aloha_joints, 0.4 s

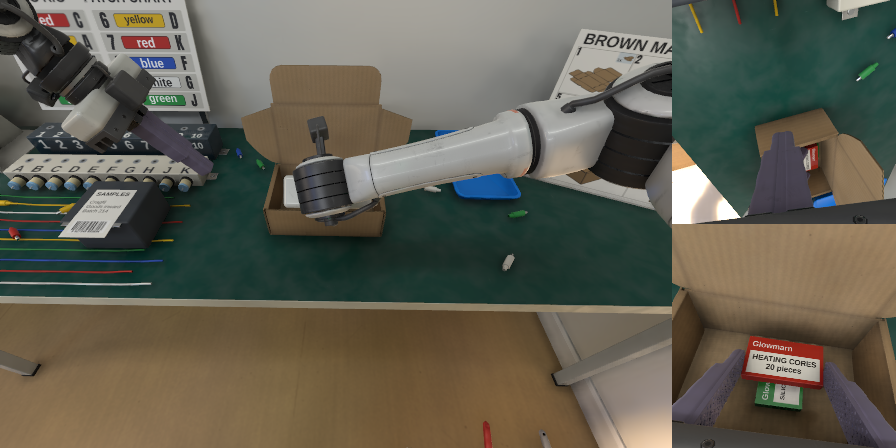R joints 94 12 -108 99 -135 78 -77, 577 -15 839, 70 -5 -71, -7 -100 0, 86. L joints 99 51 -92 81 -62 74 -69, 555 202 940, 11 -51 -85, 98 -8 18, 0. Torso joints 274. Base. Head -3 49. Camera 148 -4 1240, 66 -3 -75, -5 -100 0
[1.721, 0.888, -1.603, 1.420, -1.081, 1.293, -1.199, 0.00, 1.636, 0.209, -1.883, 1.728, -2.360, 1.361, -1.349, 0.67, 0.274, 0.000, 0.000, 0.000, -0.050, 0.849]

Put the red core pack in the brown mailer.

[1.721, 0.888, -1.603, 1.420, -1.081, 1.294, -1.200, 0.00, 1.633, 0.208, -1.885, 1.729, -2.362, 1.361, -1.346, 0.78, 0.274, 0.000, 0.000, 0.000, -0.051, 0.849]
